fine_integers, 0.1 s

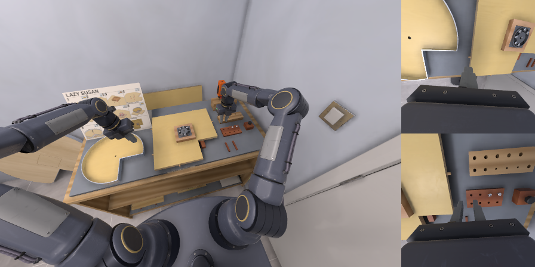R 586 -304 121, 0 1 -100, 4 -100 -1, 23. L 495 209 200, 0 -26 -96, 2 -96 26, 0. Base. Head -14 52. Camera 47 -18 739, 60 -15 -79, -24 -97 0
58551,-30364,12069,-31351,-626,35,2284,49461,20944,20050,28738,255,-79,0,0,0,0,-2433,9061

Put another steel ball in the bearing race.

58021,-35680,9415,-31367,2043,93,2284,49466,20942,20060,28747,257,-81,26,14,-7,-1,-2430,9062
